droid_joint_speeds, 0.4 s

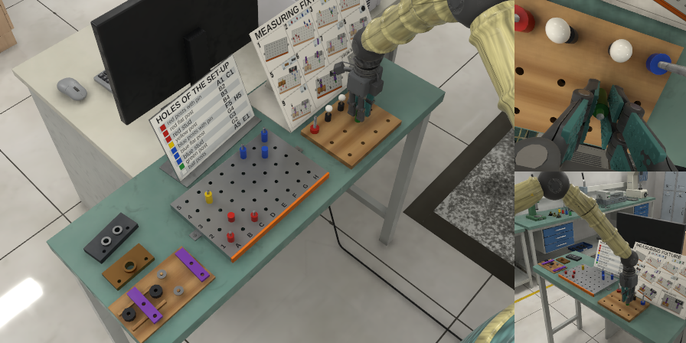R joints 116 22 -9 77 -3 -38 -27, 818 -540 58, 0 0 -100, 10 -100 0, 14. Torso joints 767. Camera 136 357 1212, 48 -38 -79, -64 -77 -3

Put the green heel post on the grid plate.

[0.04, -0.01, -0.01, 0.02, 0.00, -0.01, 0.00, 1.00, 0.000]
